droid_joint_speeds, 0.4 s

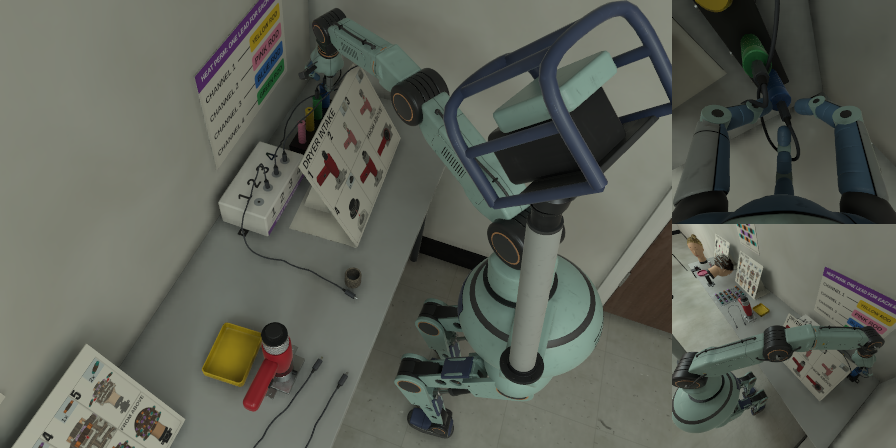R joints 32 56 35 -2 62 24, 616 -426 132, 20 -27 -94, 56 -76 33, 32, tips 0 -24 145, 20 11 145, -22 13 144. Torso joints 200. Base. Camera 53 814 1276, 23 -54 -81, -92 -39 0

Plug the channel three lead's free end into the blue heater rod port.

[0.00, -0.09, 0.05, 0.00, 0.04, 0.00, 0.70, 0.000, -0.030, 0.012, 0.045, 0.028, 0.020, -0.041, 0.022, 0.020, 0.000, 0.000, 0.000, 0.000]
